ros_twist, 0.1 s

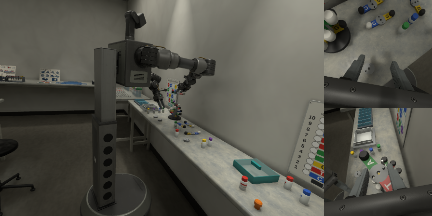R 577 46 271, 7 76 -64, 99 -10 -1, 40. L 407 42 135, 28 -42 -86, -83 -56 0, 58. Base. Camera -413 -1085 467, 57 79 -24, 82 -56 9

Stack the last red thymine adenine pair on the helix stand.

right_twist: {linear: {x: 0.035, y: 0.058, z: 0.006}, angular: {x: 0.00, y: 0.00, z: 0.00}}
right_gripper: {position: 0.036}
left_twist: {linear: {x: 0.000, y: 0.000, z: 0.000}, angular: {x: 0.00, y: 0.00, z: 0.00}}
left_gripper: {position: 0.058}
cmd_vel: {linear: {x: 0.000, y: 0.000}, angular: {z: 0.00}}
